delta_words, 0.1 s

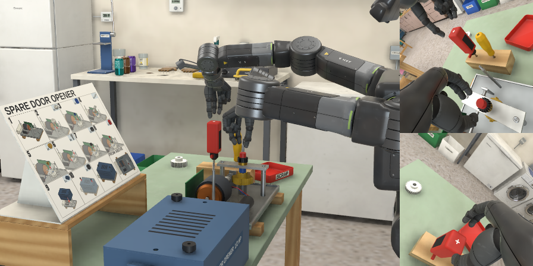R 45 372 1967, 0 100 0, 32 0 95, 59, tips 15 10 125, 24 84 125, 6 84 126, -10 41 66, -21 39 59. L 125 420 1742, 0 100 -1, 50 -1 -86, 32, tips 15 -23 124, 24 -71 125, 6 -71 125, -10 -40 66, -21 -39 60. Base. Camera 630, 0 22 98, 100 0 0

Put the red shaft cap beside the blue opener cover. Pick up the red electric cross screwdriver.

R near 1 open 1t500499500i500500500m500500500r500500500l500500500 L right 3 down 6 away 11 tipaway 0 open 1t500500500i500500500m500500500r500500500l500500500 B500500500
